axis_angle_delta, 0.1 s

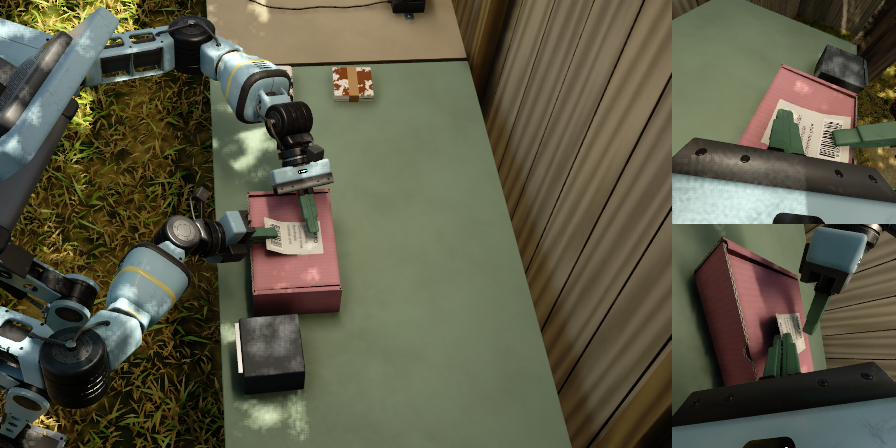R 602 95 106, 67 57 -47, 46 17 87, 0. L 678 130 112, 41 -71 -58, -87 -50 0, 0. Base. Camera 847 -866 1541, -7 58 -81, 98 21 6

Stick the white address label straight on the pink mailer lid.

right position: 0.0 0.0 0.0; rotation: -0.61 0.29 -0.74 0.1; gripper: 0.2
left position: 0.0 -0.1 -0.3; rotation: 0.21 -0.94 0.27 0.1; gripper: 0.0
base: 0.0 0.0 0.0
